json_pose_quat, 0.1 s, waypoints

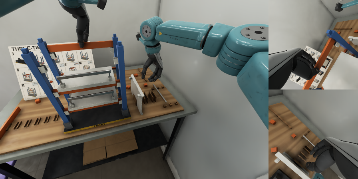R 630 -217 986, 0 45 -89, 0 -89 -45, 27, tips 15 25 124, 21 68 125, 5 68 125. L 658 48 1162, 3 29 -96, -99 15 2, 2, tips 19 -39 122, 23 -57 124, 7 -55 122. Base. Head -16 38. Camera 192 -24 1279, 76 -22 -61, -27 -96 0
{"right": {"position": [0.630, -0.217, 0.986], "rotation": [0.232, -0.973, 0.000, 0.000], "gripper": 0.027, "thumb": [0.015, 0.025, 0.124], "index": [0.021, 0.068, 0.125], "middle": [0.005, 0.068, 0.125]}, "left": {"position": [0.658, 0.048, 1.162], "rotation": [0.104, -0.644, 0.751, 0.101], "gripper": 0.002, "thumb": [0.019, -0.039, 0.122], "index": [0.023, -0.057, 0.124], "middle": [0.007, -0.055, 0.122]}, "base": [0.000, 0.000, 0.000], "head": [-0.278, 0.662]}

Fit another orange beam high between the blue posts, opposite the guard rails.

{"right": {"rotation": [0.230, -0.973, -0.004, 0.001], "thumb": [0.015, 0.026, 0.124], "middle": [0.005, 0.067, 0.124]}, "left": {"position": [0.658, 0.048, 1.155], "rotation": [0.105, -0.638, 0.756, 0.100], "gripper": 0.001, "thumb": [0.020, -0.060, 0.113], "index": [0.021, -0.047, 0.120], "middle": [0.005, -0.046, 0.118]}, "head": [-0.271, 0.665]}
